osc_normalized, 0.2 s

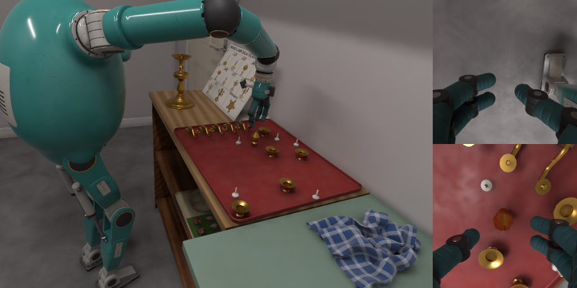R 430 -478 927, 1 1 -100, 97 24 1, 54, tips 0 -36 146, 12 34 147, -12 35 147. L 129 330 427, 1 0 -100, 0 -100 0, 20, tips 0 19 146, 12 -18 147, -12 -18 147. Base. Camera -337 -1010 1314, 64 60 -48, 71 -70 8

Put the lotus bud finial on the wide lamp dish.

[-0.004, -0.034, -0.012, 0.000, 0.000, 0.000, 0.17, 0.000, 0.000, 0.000, 0.000, 0.000, 0.000, 0.000, 0.000, 0.000, 0.000, 0.000, 0.000, 0.000, 0.000, 0.000, 0.68, 0.000, 0.000, 0.000, 0.000, 0.000, 0.000, 0.000, 0.000, 0.000, 0.000, 0.000, 0.000]
